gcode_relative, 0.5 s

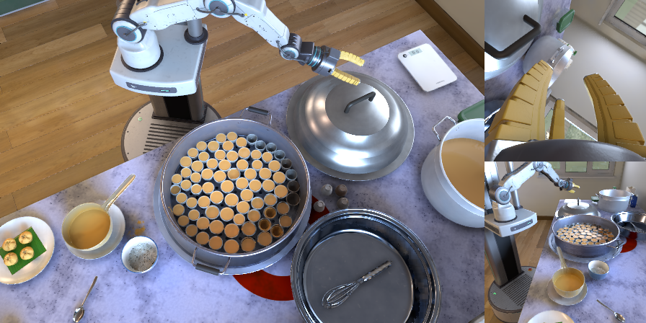R 102 751 299, 6 94 -33, -69 27 67, 55. Camera 947 463 1318, -42 -4 -90, -13 99 2

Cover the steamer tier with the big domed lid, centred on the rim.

G91 G1 X-0.4 Y0.3 Z-40.5 A0.0 B0.0 C0.0 S53.6
